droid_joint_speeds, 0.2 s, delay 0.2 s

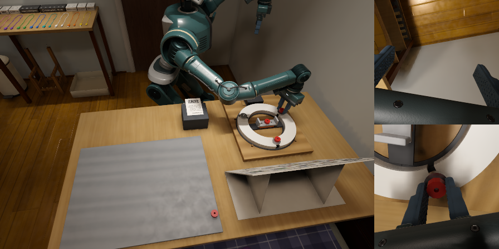R joints 72 31 -55 66 -115 106 162, 582 -260 70, 0 0 -100, -71 71 0, 25. L joints 126 40 -96 106 -59 99 -114, 389 150 266, 0 0 -100, 0 100 0, 110. Torso joints 258. Base. Camera 321 -1083 792, -16 63 -76, 96 27 1

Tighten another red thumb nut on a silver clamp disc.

[0.09, 0.05, -0.19, 0.00, 0.15, -0.08, -1.77, 0.64, 0.00, 0.00, 0.00, 0.00, 0.00, 0.00, 0.00, 0.00, 0.000, 0.000, 0.000, 0.00]
